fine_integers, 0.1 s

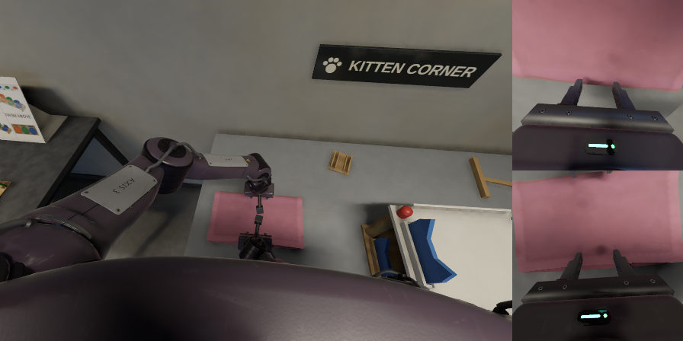R 328 27 61, 47 1 -89, 2 -100 0, 58. L 496 30 61, 17 0 -98, -3 100 0, 57. Base. Camera 124 7 879, 52 5 -85, 10 -100 0
32822,2669,6060,-30434,-347,-7515,5799,49604,2971,6097,-437,29656,-6,5685,0,0,0

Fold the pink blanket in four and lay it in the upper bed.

32713,2649,4700,-30425,-354,-7500,5800,49521,2936,4599,-326,29678,-20,5685,-11,0,-1
